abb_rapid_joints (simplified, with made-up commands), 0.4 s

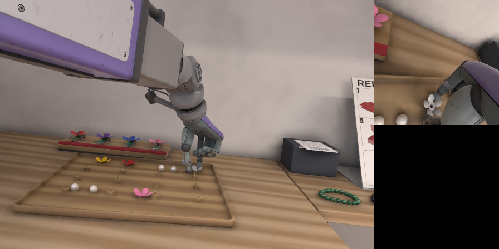R joints 8 82 122 -12 -50 23, 738 -116 22, -5 3 -100, 90 -43 -6, 11, tips 15 26 122, 15 70 123, 6 35 83, -8 31 75, -18 32 67. Torso joints 627. Base. Camera 77 -215 225, 97 18 -16, 20 -98 9
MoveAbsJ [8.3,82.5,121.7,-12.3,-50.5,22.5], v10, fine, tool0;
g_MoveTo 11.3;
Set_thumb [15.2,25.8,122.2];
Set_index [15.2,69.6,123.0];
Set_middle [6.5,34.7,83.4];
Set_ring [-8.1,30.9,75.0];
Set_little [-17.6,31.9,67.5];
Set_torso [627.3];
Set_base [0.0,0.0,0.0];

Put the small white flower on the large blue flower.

MoveAbsJ [8.3,84.2,120.0,-12.0,-52.1,22.1], v40, fine, tool0;
g_MoveTo 0.0;
Set_thumb [15.2,29.9,121.1];
Set_index [15.1,66.4,122.5];
Set_middle [6.4,35.3,83.5];
Set_ring [-8.1,30.7,74.3];
Set_little [-17.4,32.3,68.0];
Set_base [-0.1,0.0,0.0];
